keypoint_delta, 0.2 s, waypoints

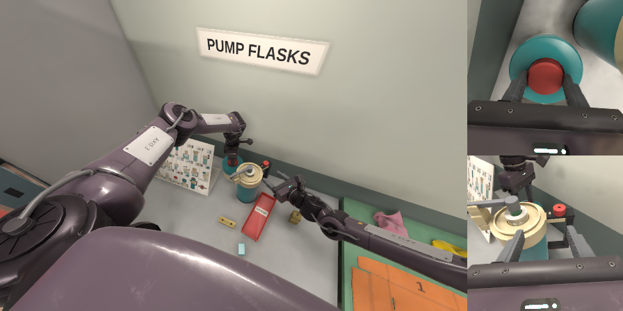R 169 593 361, -45 38 81, 88 0 48, 66. L -6 691 530, 1 100 0, -2 0 -100, 55. Camera 847, 0 77 63, 100 0 0

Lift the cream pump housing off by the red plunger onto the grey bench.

R473516474493453511493455511 L500523500500501508500500493
